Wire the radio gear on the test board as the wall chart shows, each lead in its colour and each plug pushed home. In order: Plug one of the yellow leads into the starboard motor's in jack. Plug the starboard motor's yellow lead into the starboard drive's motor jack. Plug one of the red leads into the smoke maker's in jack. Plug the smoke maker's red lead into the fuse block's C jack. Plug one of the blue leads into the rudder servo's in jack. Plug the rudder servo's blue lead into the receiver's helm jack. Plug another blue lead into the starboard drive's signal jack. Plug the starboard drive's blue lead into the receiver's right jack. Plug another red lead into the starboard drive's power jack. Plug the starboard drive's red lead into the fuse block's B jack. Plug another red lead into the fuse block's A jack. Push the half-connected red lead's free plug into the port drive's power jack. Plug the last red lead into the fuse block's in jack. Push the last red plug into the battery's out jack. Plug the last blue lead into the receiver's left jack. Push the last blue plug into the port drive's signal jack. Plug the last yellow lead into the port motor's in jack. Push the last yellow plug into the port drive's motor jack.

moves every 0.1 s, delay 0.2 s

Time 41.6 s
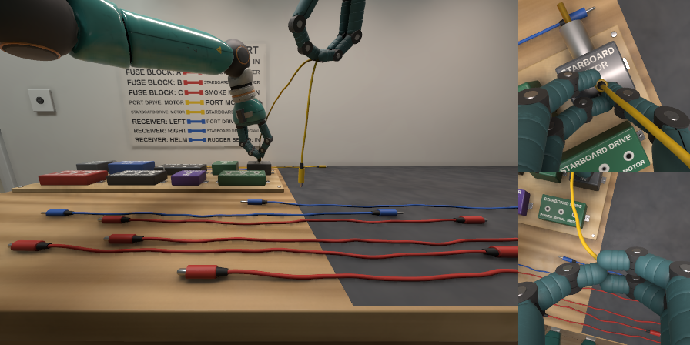C513 R526470334485591540597504526000t500494629i512503630m488504631e601438286 L500515377524593528587492452000t500507645i512489646m488502642e436468306 E500513

L497509500
L497510500
L497510500
hold
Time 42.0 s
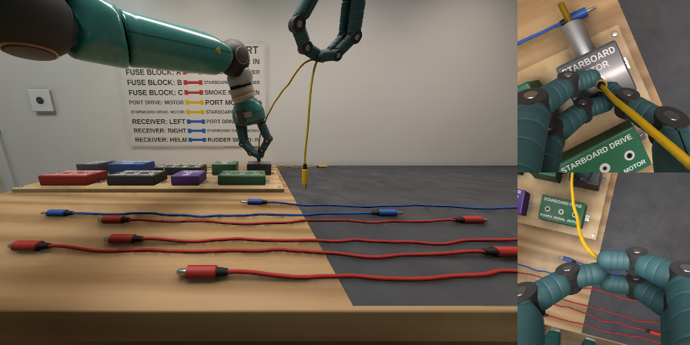C513 R526470334485591540597504526000t500494629i512503630m488504631e601438286 L499515377524593528587492452000t500507645i512489646m488502642e436468306 E500513

hold
hold
L500507500
L500506501
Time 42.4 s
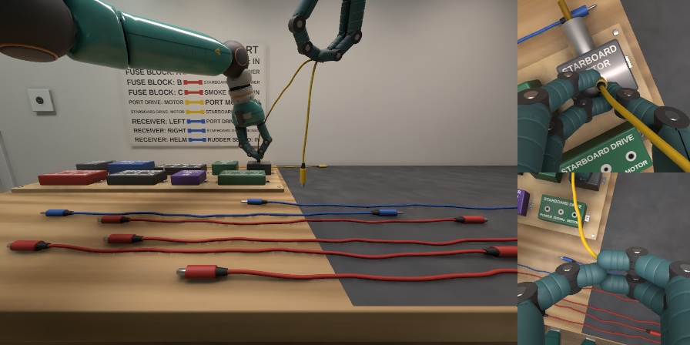C513 R526470334485591540597505526000t500494629i512503630m488504631e601438286 L499516377524593528587492452000t500507645i512489646m488502642e435468306 E500513

L500506501
L500506501
L500506501
hold
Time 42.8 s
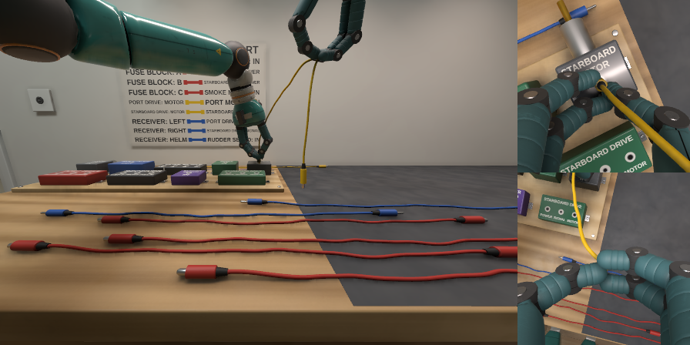C513 R526470334485591540597504526000t500494629i512503630m488504631e601438286 L499516377524593528587492452000t500507645i512489646m488502642e436468306 E500513

L499506500t500476486i500523490
hold
hold
hold
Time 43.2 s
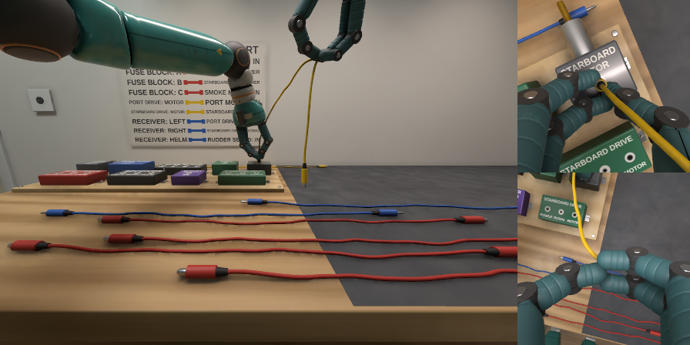C513 R526470334485591540597504526000t500494629i512503630m488504631e601438286 L500516377523593528587492452000t500507644i512489647m488502642e436468306 E500513

hold
hold
L499507500
L499508500
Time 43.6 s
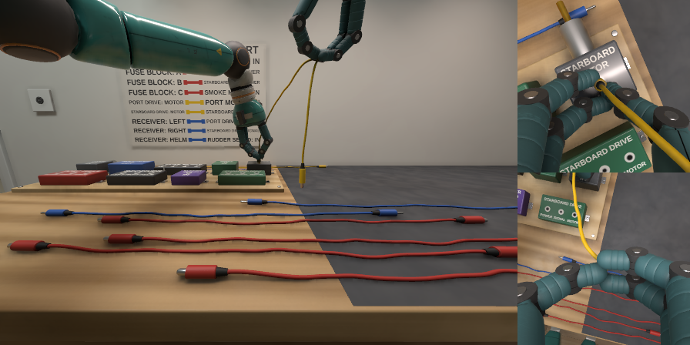C513 R526470334485591540597504526000t500494629i512503630m488504631e601438286 L500516377523593528587492452000t500506644i512488647m488502642e436468306 E500513

hold
hold
hold
hold
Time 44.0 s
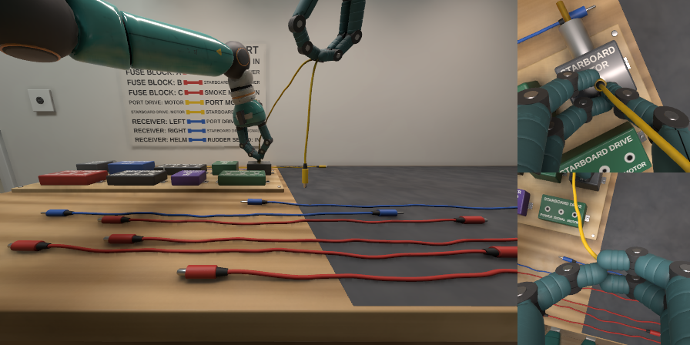C513 R526470334485591540597504526000t500494629i512503630m488504631e601438286 L500516377524593528587492452000t500506644i512488647m488502642e436469306 E500513

L499505500
L498503500
L499500501
L499498501
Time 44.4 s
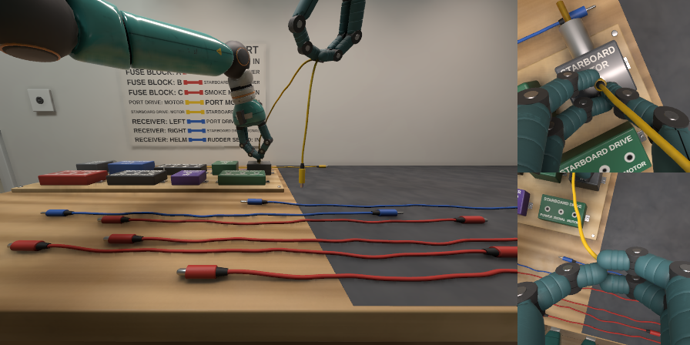C513 R526470334485591539597504526000t500494629i512503630m488504631e601438286 L500516377523593528587492452000t500506644i512488647m488502642e436468306 E500513

L499498500
hold
hold
hold
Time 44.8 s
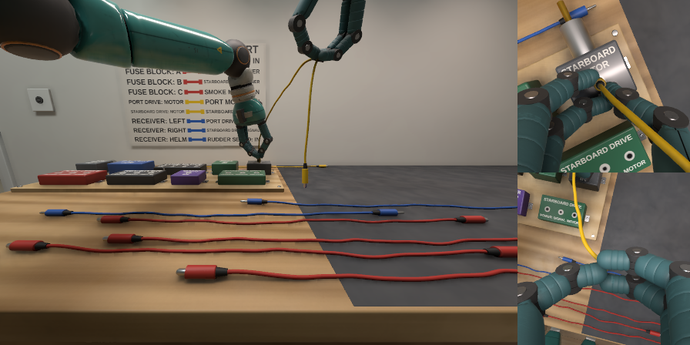C513 R526470334485591539597505526000t500494629i512503630m488504631e601438286 L500515377523593527587492452000t500506644i512488648m488502642e437468306 E500513

hold
hold
hold
Lt500478487i500523489m500508496
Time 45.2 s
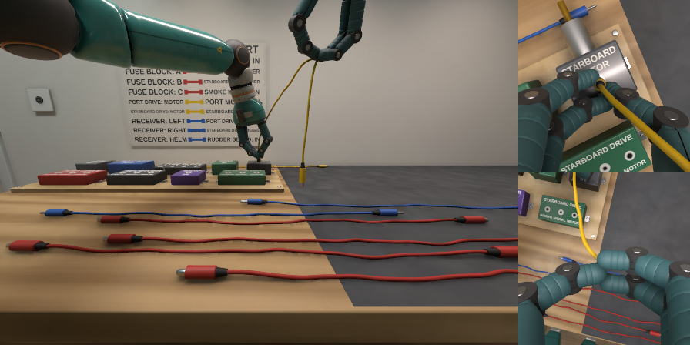C513 R526470334485591540597505526000t500494629i512503630m488504631e601438286 L499515377523593527587492452000t500506644i512488648m488502642e437468306 E500513

Lt500488493i500515493m500500499
Lt500504499i500501497m500487503
Lt500513501i500494499m500483504
Lt500514501i500493499m500482504
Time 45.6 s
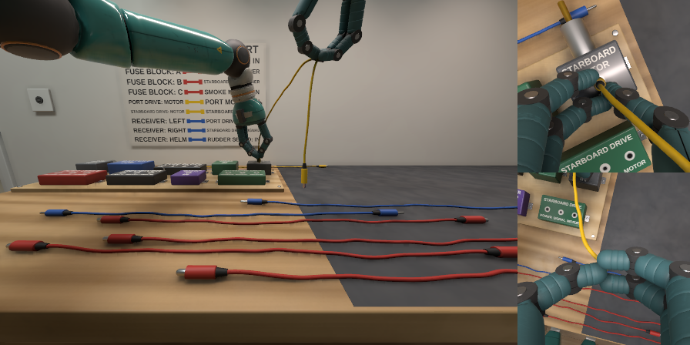C513 R526470334485591539597505526000t500494629i512503630m488504631e601438286 L499515377523593527587492452000t500507644i512488648m488500643e437468306 E500513

Lt500513501i500492500
L500502500t500505501i500496500
Lt500501500i500499500
Lt500498500
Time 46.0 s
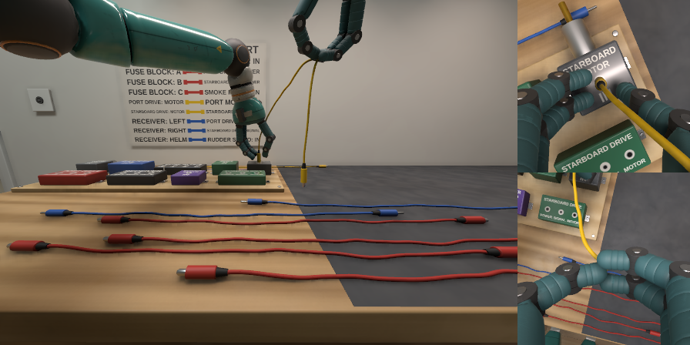C513 R526470334485591539597504526000t500494629i512503630m488504631e601438286 L499515377523593527587492452022t500521645i512481646m488483647e436468306 E500513

Li500501500
Lt500499500
L500500499
L499499498
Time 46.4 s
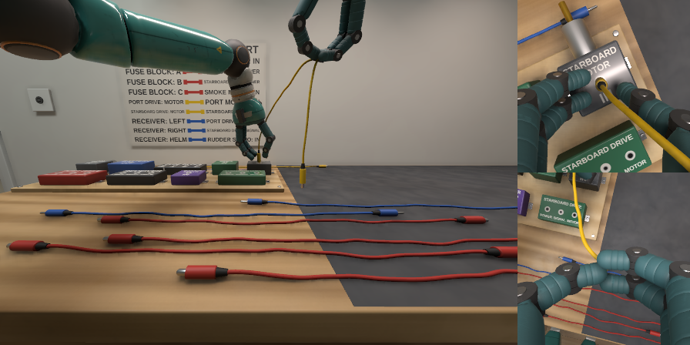C513 R526470334485591539597504526000t500494629i512503630m488504631e601438286 L499515377523593527587492452022t500520645i512481646m488481647e437468306 E500513

L498497496
L497495493
L494491490
L492488486
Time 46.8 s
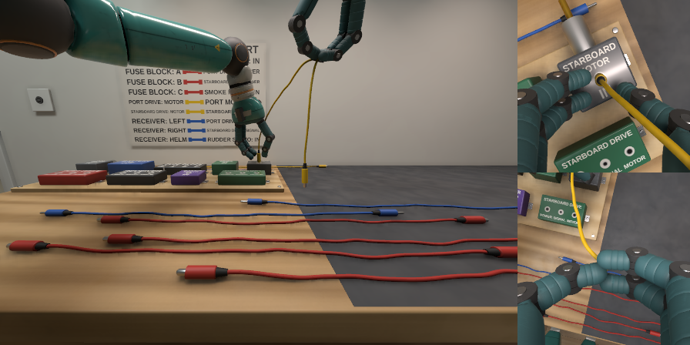C513 R526470334485591539597505526000t500494629i512503630m488504631e601438286 L499514376523593527587492452022t500520645i512481646m488481647e435468306 E500513

L491485482
L491486482
L495492490
hold
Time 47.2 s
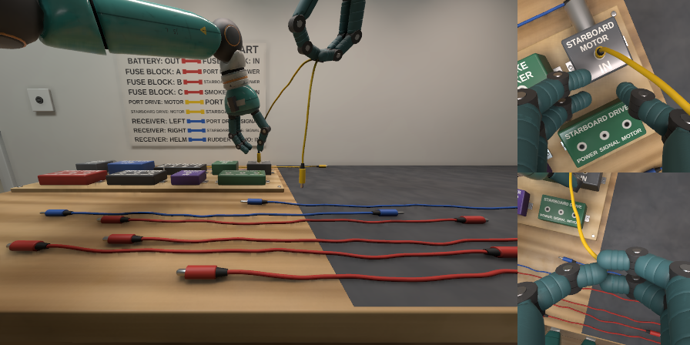C513 R526470334485591539597505526000t500494629i512503630m488504631e601438286 L495509369523593528587493452022t500520645i512481646m488481647e428465305 E500513

hold
hold
hold
hold
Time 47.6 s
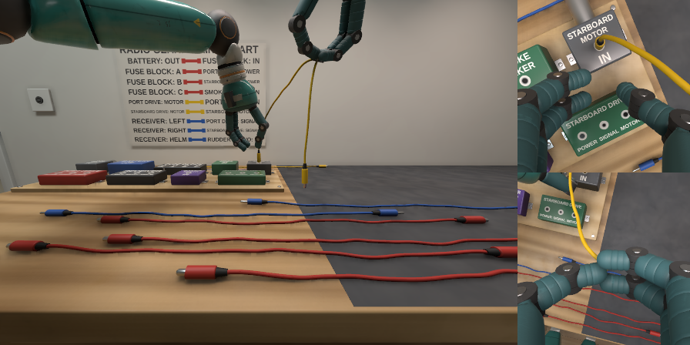C513 R526470334485591539597505526000t500494629i512503630m488504631e601438286 L495508368523593527587492452022t500520645i512481646m488481647e425464304 E500513

hold
hold
hold
hold
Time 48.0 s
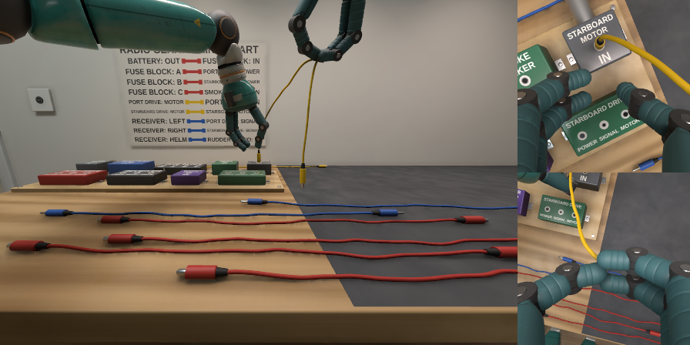C513 R526470334485591539597505526000t500494629i512503630m488504631e601438286 L495508368523593527587492452022t500520645i512481646m488481647e425464305 E500513

hold
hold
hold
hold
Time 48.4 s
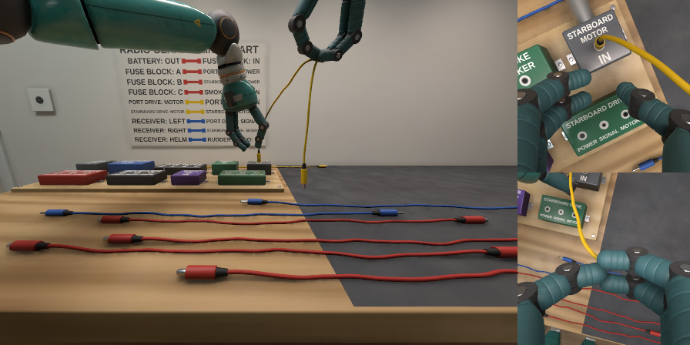C513 R526470334485591539597504526000t500494629i512503630m488504631e601438286 L495508368523593527587492452022t500520646i512481646m488481647e425464305 E500513

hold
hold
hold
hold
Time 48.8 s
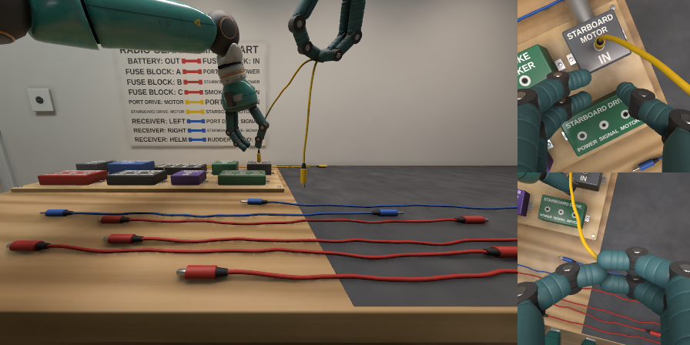C513 R526470334485591539597504526000t500494629i512503630m488504631e601438286 L495508368523593527587492452022t500520645i512481646m488481647e425464305 E500513

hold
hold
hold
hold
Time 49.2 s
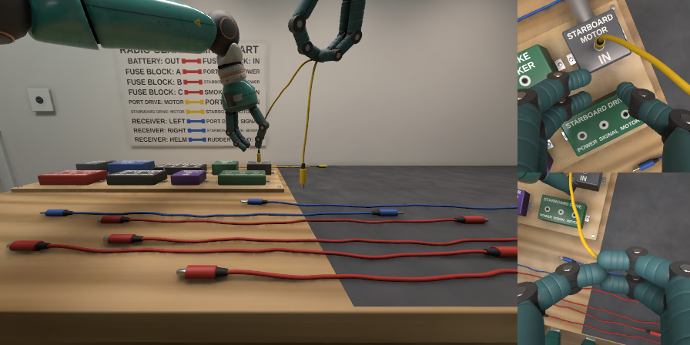C513 R526470334485591539597504526000t500494629i512503630m488504631e601438286 L495508368523593527587492452022t500520645i512481646m488481647e425464305 E500513

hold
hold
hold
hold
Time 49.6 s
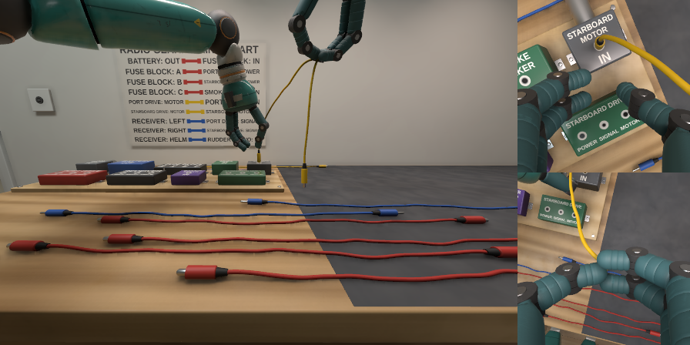C513 R526470334485591539597505526000t500494629i512503630m488504631e601438286 L495508368523593527587492452022t500520646i512481646m488481647e425464305 E500513

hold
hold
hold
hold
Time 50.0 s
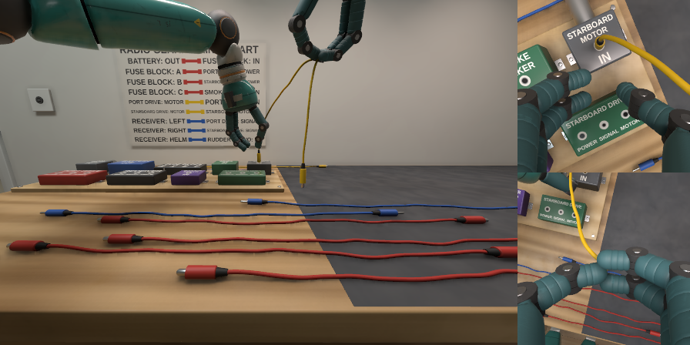C513 R526470334485591539597505526000t500494629i512503630m488504631e601438286 L495508368523593527587492452022t500520645i512481646m488481647e425464305 E500513

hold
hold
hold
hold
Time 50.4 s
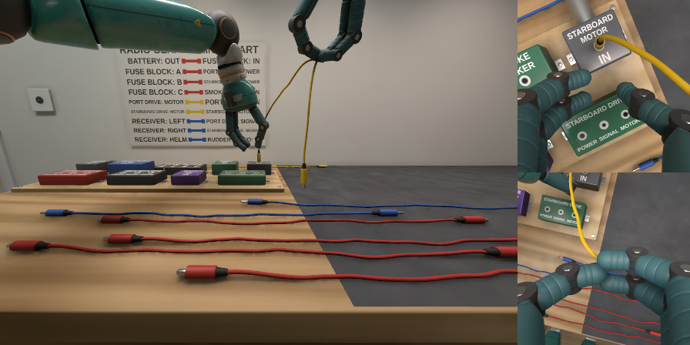C513 R526470334485591539597505526000t500494629i512503630m488504631e601438286 L495508368523593527587492452022t500520645i512481646m488481647e425464305 E500513

R500505500 L493485498501501499500t500502500i500498500m500498500
R500509500 L486472494501501497500
R499510499e502501499 L486473488502501497500m500498500
R499509499 L491481481502501497500
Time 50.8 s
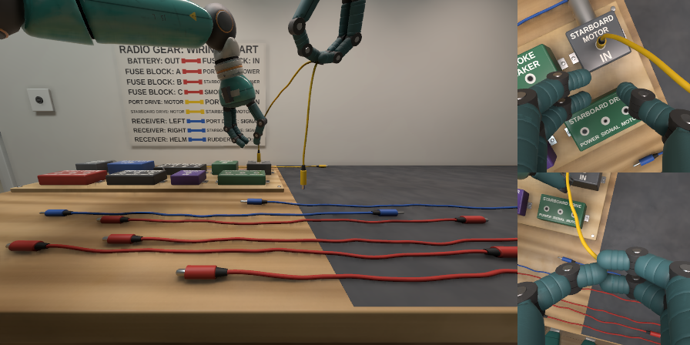C513 R526471334485591539597504526000t500494629i512503630m488504631e601438286 L493503367524593528587492451023t500521646i512480646m488481647e424463304 E500513

R499508500 L497490473501501497500
R498508500 L502497466501501496500
R497507500 L504501463501501496500
R496506500 L505502461501501497500
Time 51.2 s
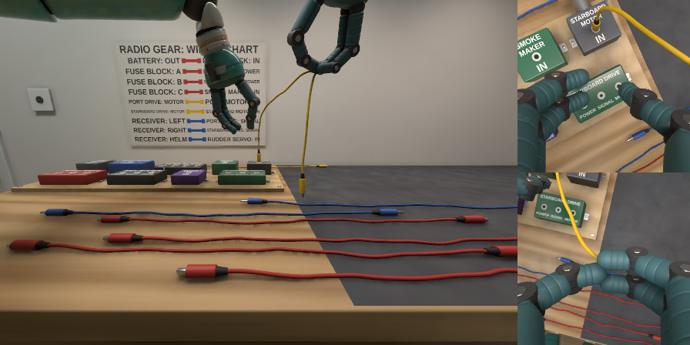C513 R527475332485591539596504526000t500494629i512503630m488504631e603438285 L491495356529591530586489450026t500522646i512479646m488479647e415460299 E500513

R495505499 L505502461501501497500
R493505499 L505503461501502497500
R491503500 L506503462501502496500
R489502499 L506503462501501496500e488498493
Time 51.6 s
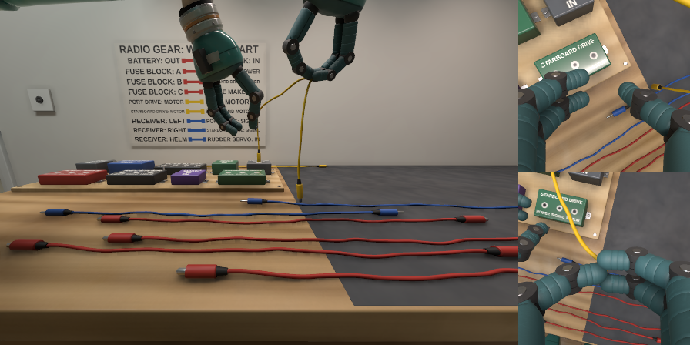C513 R525477332485591539596504526000t500494629i512503630m488504631e602439286 L493496338534588532585486449026t500522646i512479646m488479647e406461295 E500513

R488501499 L505503462501501497500
R489501499 L506504464501501497500
R490501499 L508510471501501497500
R493501500 L511517480501502497500
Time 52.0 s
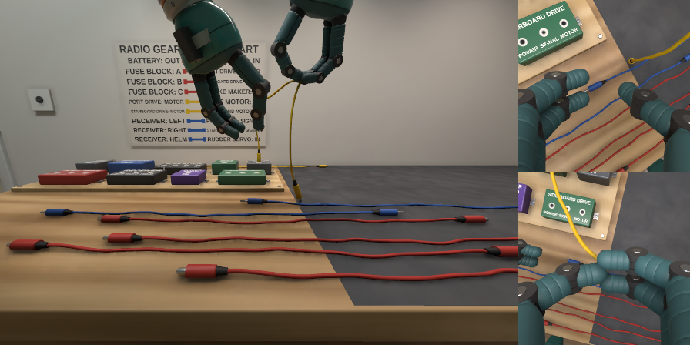C513 R520478332485591539596504526000t500494629i512503630m488504631e599439288 L496497322539586534583483447026t500522646i512479646m488479647e401461292 E500513

R496501500 L515525490501502496500
L516527498501501497500
L510518500501501498500
L503506501
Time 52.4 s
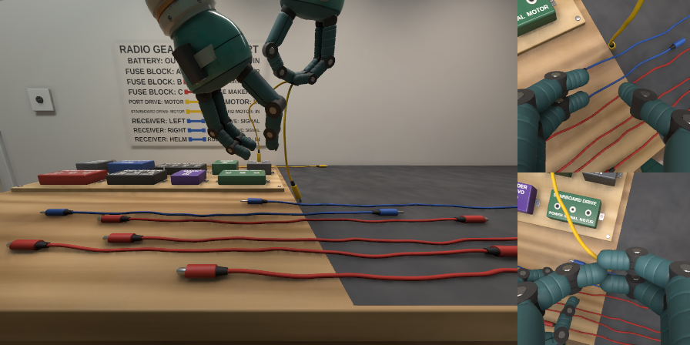C513 R517478331485591539596504526000t500494629i512503630m488504631e596439290 L502506314544583534581480445026t500522646i512479646m488479647e402466293 E500513

hold
hold
L503506502499506497500
L506513503499512495500
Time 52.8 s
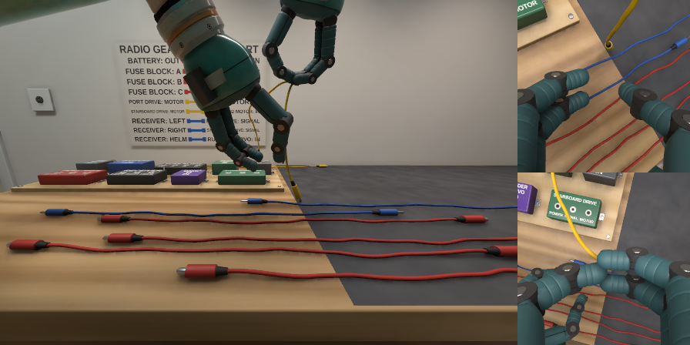C513 R517478331485591539596504526000t500494629i512503630m488504631e596439290 L503509315545582535580479444026t500522646i512479646m488479647e403469294 E500513

L506515504499514494500
L506514505499514494500
L507513506499512494500
L508511508499510495500
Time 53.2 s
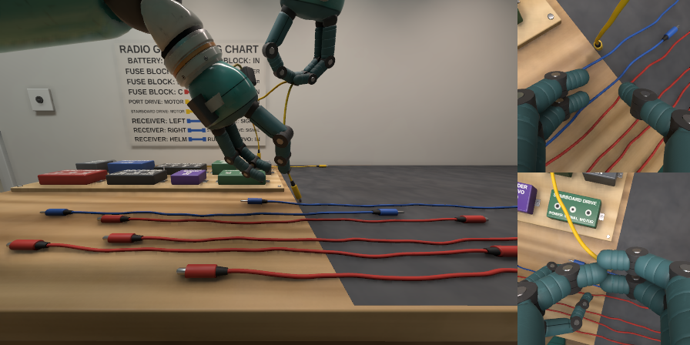C513 R517478331485591539596504526000t500494629i512503630m488504631e596439290 L506514316556579525568473432026t500522646i512479646m488479647e400474292 E500513

L509508509
L509507510500502499500
L510505511e510501506
L509505511
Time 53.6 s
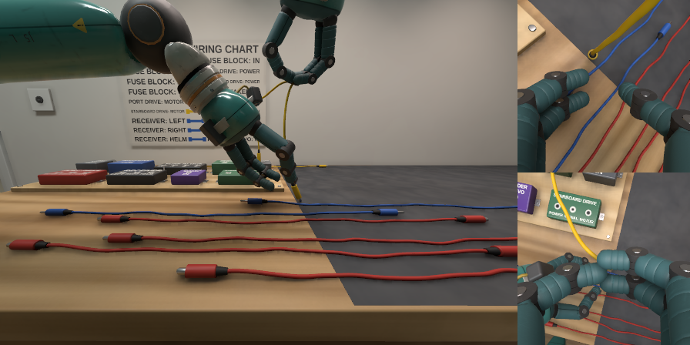C513 R517478331485591539596504526000t500494629i512503630m488504631e596439290 L510518319563576517558469425026t500522646i512479646m488479647e400480291 E500513

L505503507
L501501502
hold
hold
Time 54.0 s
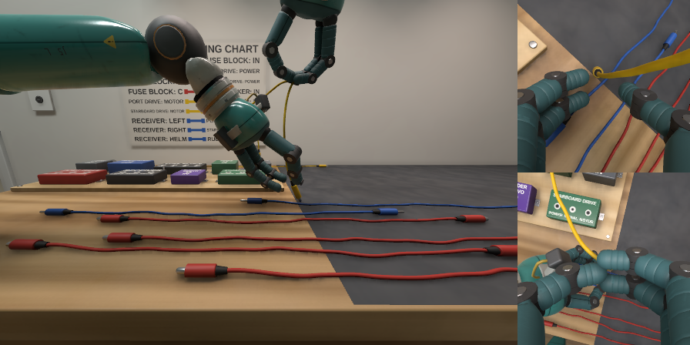C513 R517478331485591539596504526000t500494629i512503630m488504631e596439290 L513520323563575517558468425026t500522646i512479646m488479647e404480293 E500513

L503503502
L506505505
L506507505499500500500
L505507504
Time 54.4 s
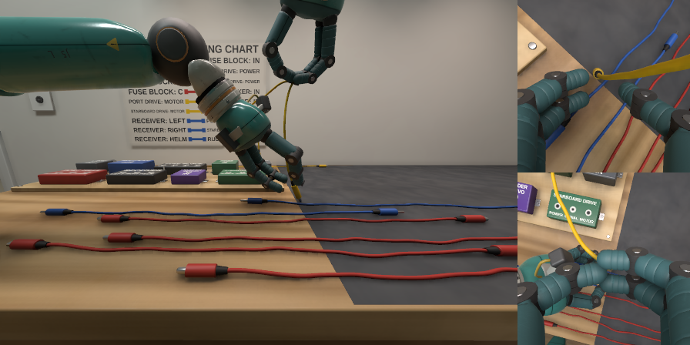C513 R517478331485591539596504526000t500494629i512503630m488504631e596439290 L514521323563575517558469425026t500522646i512479646m488479647e405481294 E500513

L504507502
L503507500
L502505500
hold
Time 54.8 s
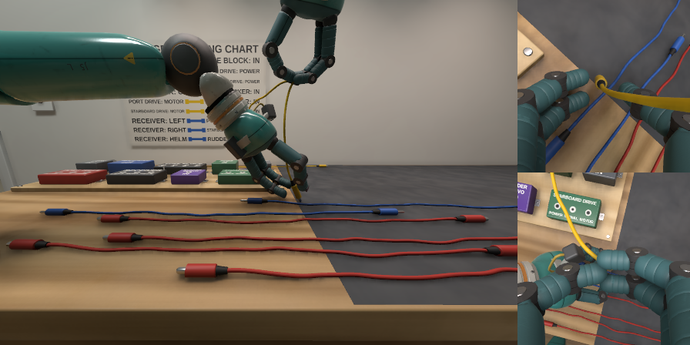C513 R517478331485591539596504526000t500494629i512503630m488504631e596439290 L516524325563576516558468425026t500522646i512479646m488479647e407482295 E500513

hold
Lt500496500i500504500m500505500
Lt500495500i500505500
Lt500495500m500506500
Lt500495500i500505500m500506500
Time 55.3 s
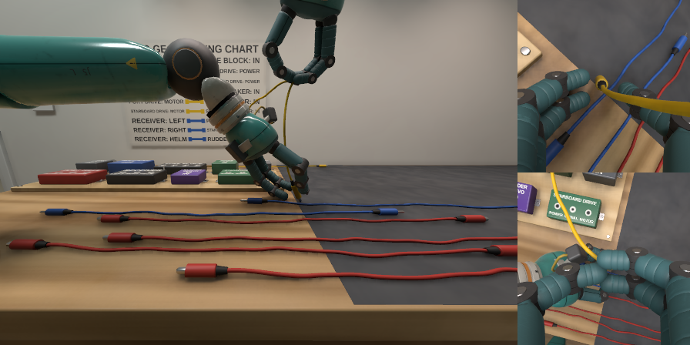C513 R517478331485591539596504526000t500494629i512503630m488504631e596439290 L516525325563576516558468425025t500522646i512479646m488480647e408483295 E500513

Lt500495500i500505500m500506500
Lt500495500i500505500m500506500
Lt500495500i500505500m500506500
Lt500495500i500505500m500506500
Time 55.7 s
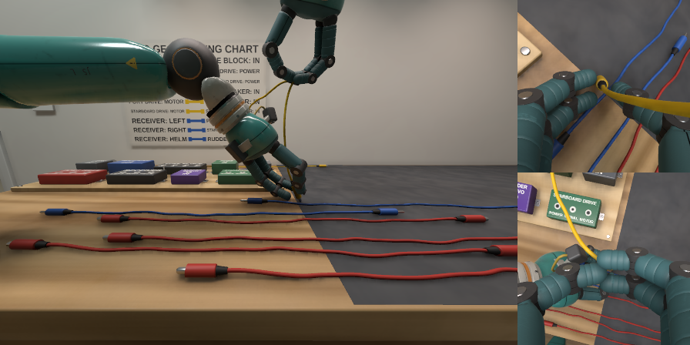C513 R517478331485591539596504526000t500494629i512503630m488504631e596439290 L516525325563576516558468425010t500514646i512486647m488488647e408483295 E500513

Lt500495500i500505500m500506500
Lt500497498i500503498m500502498
Lt500493496i500506497m500504497
Lt500490494i500509495m500505496
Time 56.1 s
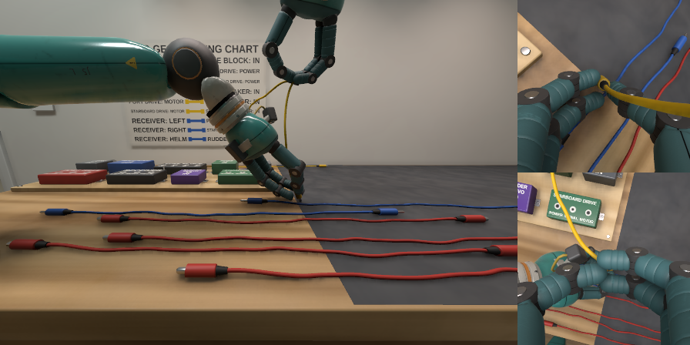C513 R517478331485591539596504526000t500494629i512503630m488504631e596439290 L516525325563576516558468425002t500511646i512489648m488494647e407483295 E500513

Lt500491496i500509496
Li500510496
hold
hold
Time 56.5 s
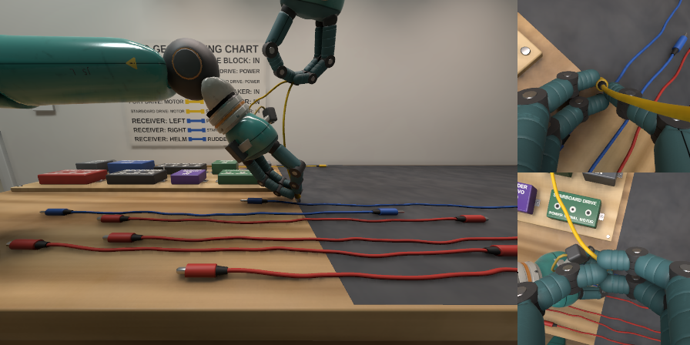C513 R517478331485591539596504526000t500494629i512503630m488504631e596439290 L516525325563576516558468425000t500508644i512488647m488498644e408483295 E500513

R514502498499497499500 L493488500500499501500t500493497i500511496
R527504496498495497500 L484478500500497503500
R526505493498495497500 L478477500500495505500
R516507489498495497500e515499490 L474481499499494507500
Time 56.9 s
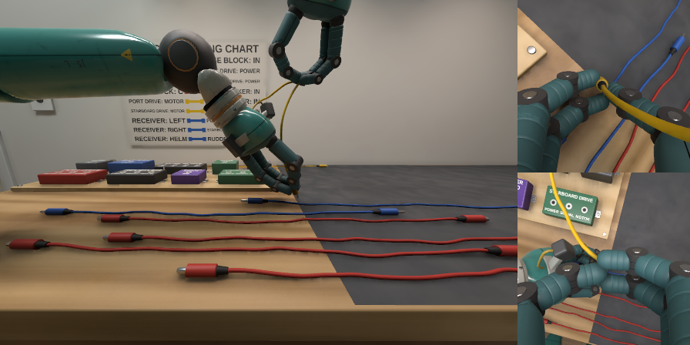C513 R521479331485591538596503529000t500494629i512503630m488504631e598440289 L514521325562576517559469426000t500508644i512488647m488498644e407482294 E500513

R505509487498495497500 L470482500499494508500
R498510484498494497500 L470482501499494507500
R493512483498494497500 L472482503499493507500
R491510486498495497500 L476480506499493508500
